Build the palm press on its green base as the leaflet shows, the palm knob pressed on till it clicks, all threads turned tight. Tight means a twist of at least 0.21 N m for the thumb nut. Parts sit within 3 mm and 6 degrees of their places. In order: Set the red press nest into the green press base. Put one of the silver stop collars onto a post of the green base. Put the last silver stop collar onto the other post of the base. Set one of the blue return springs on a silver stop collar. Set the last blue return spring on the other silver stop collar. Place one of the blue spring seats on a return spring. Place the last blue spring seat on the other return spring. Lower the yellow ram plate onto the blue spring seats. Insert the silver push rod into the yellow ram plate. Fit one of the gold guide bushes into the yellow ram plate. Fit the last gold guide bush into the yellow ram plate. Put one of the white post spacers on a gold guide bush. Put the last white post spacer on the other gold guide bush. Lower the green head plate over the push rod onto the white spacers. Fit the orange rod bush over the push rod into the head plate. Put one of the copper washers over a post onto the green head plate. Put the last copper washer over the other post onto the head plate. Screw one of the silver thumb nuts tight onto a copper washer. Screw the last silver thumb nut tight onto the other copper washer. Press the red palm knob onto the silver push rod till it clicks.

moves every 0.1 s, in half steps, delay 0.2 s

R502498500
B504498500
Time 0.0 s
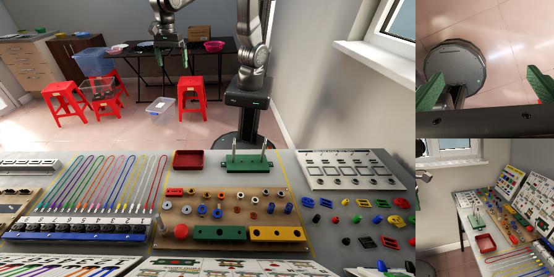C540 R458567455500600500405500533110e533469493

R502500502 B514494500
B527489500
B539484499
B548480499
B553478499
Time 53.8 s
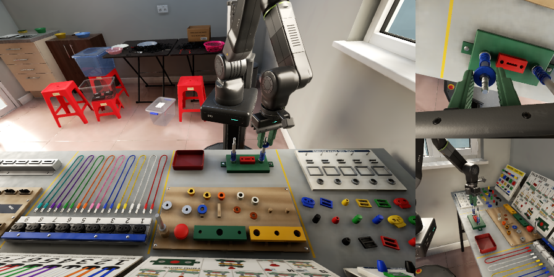C540 R545613372500600500405500469029e541478425

R500516502
hold
hold
R498498502
hold
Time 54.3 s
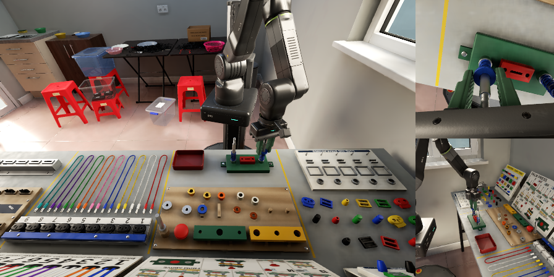C540 R545620372500600500405500469029e543482420

hold
hold
R500500500500500500510
R500500500500500500508
hold
R498498502
R498498502
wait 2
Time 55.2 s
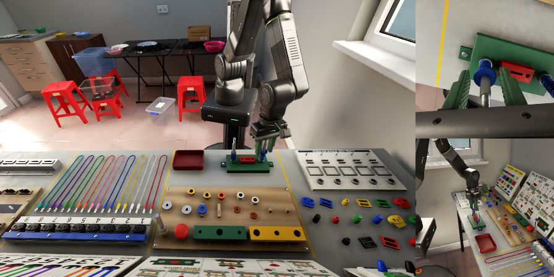C540 R545620372500600500405500469036e543482420

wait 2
R498460502
R498422500500502500500
R496398499500504500500
R490396494500506500500
R470406478500506500500
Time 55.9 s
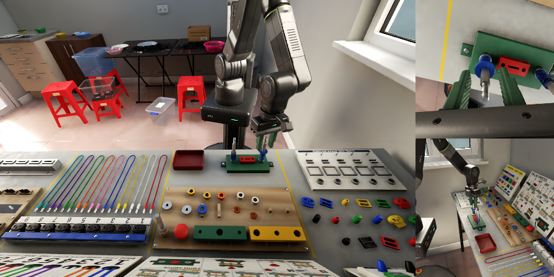C540 R545612372500600500405500470037e540478426

R450428460500506500500
R432470443
R422508435500504500503
R420534434500506500500
R422546435500506502500
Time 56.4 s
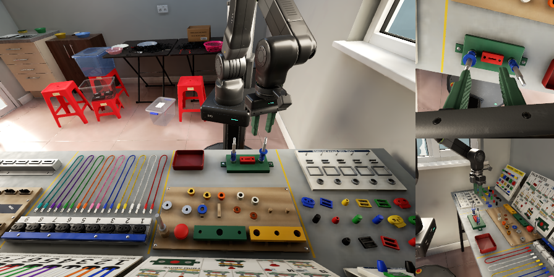C540 R535591364501600500403501474037e532473435

R424552437500506502500
R427554438
R427556440498504500500
R427558440498506500500
R428558442498506500500
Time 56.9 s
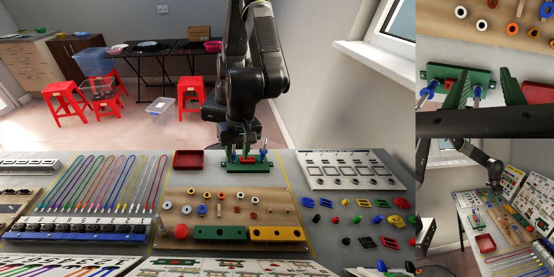C540 R514603346501600501402501479040e526483414

R430560444498506500500
R433560445
R440558450498504502500
R457550464498504502500
R475538481
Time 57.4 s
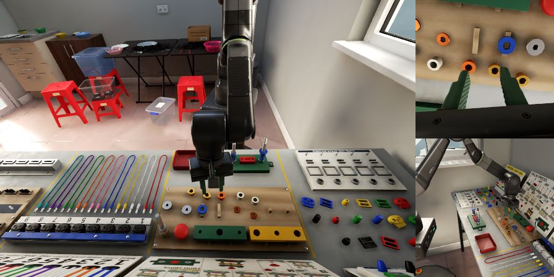C540 R495620330501600500401501484040e516498395

R488518492498502500500
hold
hold
hold
R500512502500500500496
